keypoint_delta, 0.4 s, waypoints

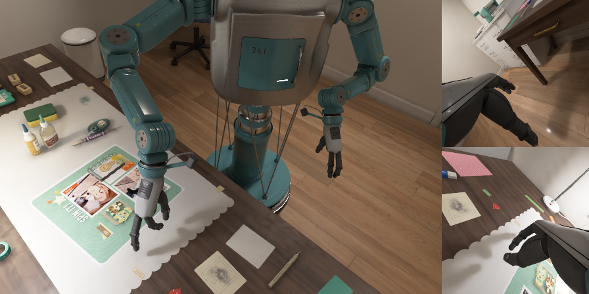R -121 699 457, 20 97 12, -46 20 -87, 46, tips 21 35 125, 21 59 125, 4 133 117. L 393 803 771, 0 100 0, -19 0 98, 96, tips 15 12 123, 21 -106 124, 4 -106 125. Camera 1498, 3 69 72, 100 -4 0

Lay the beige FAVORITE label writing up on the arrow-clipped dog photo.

R502501497502498508498501500t500499500i500497499m500503498 L500500500
